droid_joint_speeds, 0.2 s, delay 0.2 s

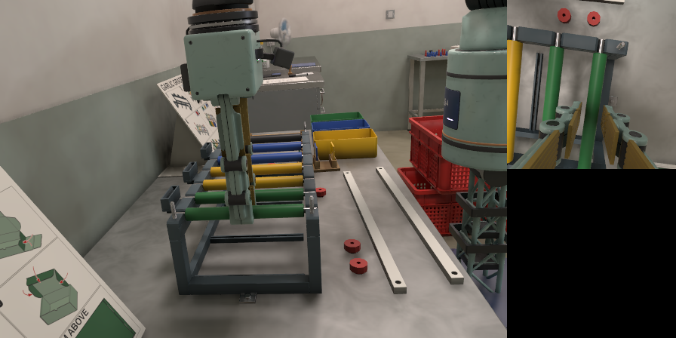R joints -49 63 61 0 56 49, 693 767 136, 0 0 -100, 0 100 0, 32. Torso joints 235. Base. Camera 599 1302 372, 13 -94 -32, -99 -10 -9

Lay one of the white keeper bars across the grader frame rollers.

[0.00, -0.31, 0.55, 0.00, -0.24, 0.65, 0.82, 0.000, 0.000, 0.000, 0.00]
